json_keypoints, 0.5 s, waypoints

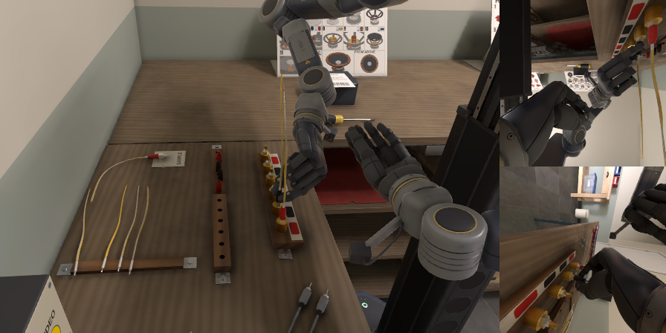R 312 5 64, 74 29 -61, -36 93 0, 0, tips 15 36 124, 16 58 125, 7 45 62, -10 42 56, -22 42 51. L 204 33 196, 34 -82 46, 48 57 66, 0, tips 15 -41 123, 22 -51 126, 4 -50 125, -12 -51 122, -27 -53 109. Base. Camera 466 542 493, -14 -82 -56, -99 15 3
{"right": {"points": [223.7, -29.7, 137.6, 315.7, -4.9, 63.9, 308.4, 14.1, 64.0], "thumb": [14.9, 36.2, 124.0], "index": [15.8, 58.3, 125.3], "middle": [6.9, 44.9, 62.3], "ring": [-10.3, 41.8, 55.9], "little": [-21.9, 41.9, 51.0]}, "left": {"points": [163.8, 131.8, 140.2, 209.1, 39.2, 202.4, 199.4, 27.7, 189.1], "thumb": [14.6, -41.3, 123.5], "index": [21.5, -50.9, 125.7], "middle": [4.5, -49.7, 124.6], "ring": [-12.3, -51.1, 121.7], "little": [-27.4, -52.9, 109.4]}, "base": [0.0, 0.0, 0.000]}

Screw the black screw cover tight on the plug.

{"right": {"points": [244.3, -60.8, 139.6, 322.2, -5.4, 66.0, 304.8, 13.3, 66.0], "thumb": [14.8, 32.0, 124.2], "index": [14.8, 61.7, 125.7], "middle": [6.9, 44.9, 62.1], "ring": [-10.3, 41.2, 55.9], "little": [-21.5, 41.9, 50.8]}, "left": {"points": [163.6, 131.5, 140.3, 208.8, 38.9, 202.5, 199.2, 27.4, 189.2], "thumb": [14.7, -43.6, 122.9], "index": [20.7, -47.7, 124.7], "middle": [4.5, -49.2, 124.4], "ring": [-12.3, -51.3, 121.7], "little": [-27.1, -53.0, 109.3]}, "base": [0.1, 0.0, 0.000]}
